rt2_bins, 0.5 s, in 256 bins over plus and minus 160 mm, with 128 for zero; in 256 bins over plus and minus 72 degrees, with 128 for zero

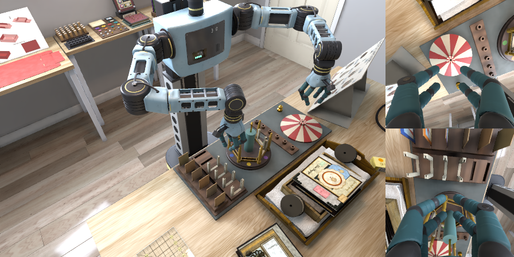R 469 -141 159, 0 1 -100, -99 -15 0, 12, tips 18 -14 131, 19 14 131, -19 14 131, -19 -14 131. L 495 270 187, 0 0 -100, -40 -92 0, 36, tips 19 26 131, 19 -26 131, -19 -26 131, -19 26 131. Base. Camera 932 -556 870, -62 34 -71, 54 84 -7

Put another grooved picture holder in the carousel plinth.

0 115 88 96 128 127 121 228 128 128 128 128 128 128 128 128 128 128 128 128 128 127 128 128 128 128 173 128 128 128 128 128 128 128 128 128 128 128 128 128 128 128
